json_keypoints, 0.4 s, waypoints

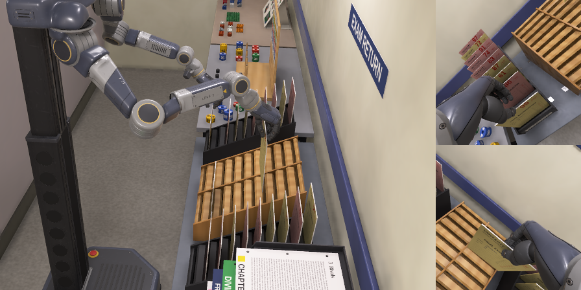R 655 -108 1121, -1 11 -99, 98 18 1, 0, tips 15 38 125, 22 52 126, 4 50 126, -13 48 121, -27 49 110. L 448 375 964, 0 0 -100, -99 11 0, 14, tips 15 -33 125, 20 -62 125, 4 -61 125, -12 -62 122, -27 -64 110. Base. Camera 546 -1626 2014, -3 85 -53, 100 5 3
{"right": {"points": [656.1, -121.8, 1240.3, 644.9, -110.2, 1120.9, 664.6, -106.6, 1121.1], "thumb": [15.3, 38.4, 124.8], "index": [21.7, 51.8, 126.1], "middle": [3.8, 50.4, 126.0], "ring": [-13.0, 48.3, 121.5], "little": [-27.1, 48.5, 109.6]}, "left": {"points": [448.1, 374.8, 1083.8, 431.4, 376.9, 963.7, 465.2, 373.3, 963.8], "thumb": [15.2, -32.6, 124.7], "index": [20.5, -61.6, 125.4], "middle": [4.2, -61.5, 125.2], "ring": [-12.1, -62.2, 121.7], "little": [-27.2, -63.7, 109.6]}, "base": [0.0, 0.0, 0.000]}

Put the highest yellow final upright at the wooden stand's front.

{"right": {"points": [675.8, -120.6, 1233.0, 666.0, -107.6, 1113.7, 685.6, -104.0, 1114.1], "thumb": [14.4, 50.7, 120.4], "index": [20.5, 42.9, 122.9], "middle": [4.0, 48.2, 125.1], "ring": [-12.6, 46.6, 120.6], "little": [-27.0, 48.5, 109.6]}, "left": {"points": [446.7, 389.2, 1070.9, 430.2, 391.0, 950.9, 463.4, 387.7, 951.0], "thumb": [15.2, -32.7, 124.7], "index": [20.5, -61.7, 125.3], "middle": [4.3, -61.7, 125.2], "ring": [-12.1, -62.1, 121.7], "little": [-27.1, -63.8, 109.5]}}
